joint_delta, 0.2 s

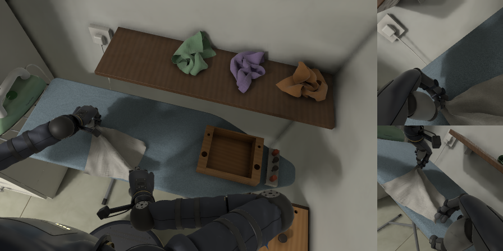R joints 59 48 -120 140 -12 -72 101, 308 -84 977, 8 18 -98, 94 32 13, 31, tips 15 24 124, 24 70 125, 6 70 126, -10 40 66, -22 39 60. L joints 18 31 -45 103 3 -65 52, 522 157 914, 8 0 -100, -100 -1 -8, 0, tips 13 -47 121, 23 -53 125, 6 -53 125, -10 -43 56, -22 -42 51. Torso joints 867. Base. Camera 120 -253 1833, 47 5 -88, 22 -97 7

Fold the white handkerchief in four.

R533468537504610421500499t500500500i500500500m500501500r500500500l500499499 L500500500499501501499500t507467479i495519490m499519489r500500500l500500500 B500500500
